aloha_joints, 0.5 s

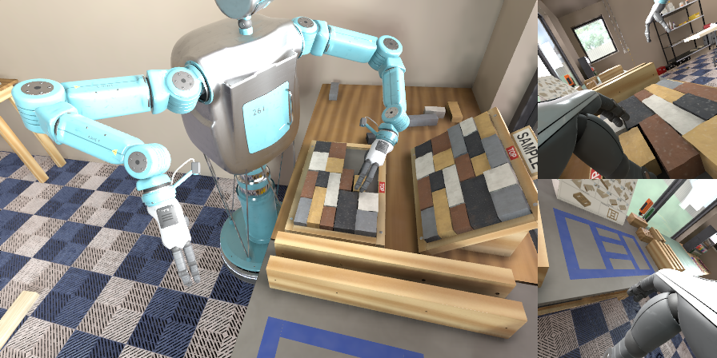R joints 58 112 -60 133 59 -53 66, 380 -475 164, 0 0 -100, 91 -42 0, 96, tips 15 -12 123, 21 106 124, 4 106 125. L joints 76 49 -95 100 128 -25 -47, 454 80 36, -16 -43 -89, -46 83 -32, 83, tips 16 2 125, 21 -96 125, 4 -96 125. Torso joints 259. Base. Camera 812 -577 715, -58 47 -67, 69 71 -10
[1.322, 0.863, -1.662, 1.742, 2.243, -0.438, -0.822, 0.86, 0.016, 0.002, 0.125, 0.021, -0.096, 0.125, 0.004, -0.096, 0.125, 1.011, 1.948, -1.040, 2.324, 1.031, -0.933, 1.155, 1.00, 0.015, -0.012, 0.123, 0.021, 0.106, 0.124, 0.004, 0.106, 0.125, 0.259, 0.000, 0.000, 0.000]

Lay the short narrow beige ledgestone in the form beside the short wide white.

[1.331, 0.846, -1.666, 1.733, 2.236, -0.436, -0.806, 0.87, 0.015, 0.002, 0.125, 0.021, -0.096, 0.125, 0.004, -0.096, 0.125, 1.011, 1.948, -1.039, 2.324, 1.031, -0.933, 1.155, 1.00, 0.015, -0.012, 0.123, 0.021, 0.106, 0.124, 0.004, 0.106, 0.125, 0.259, 0.000, 0.000, 0.000]
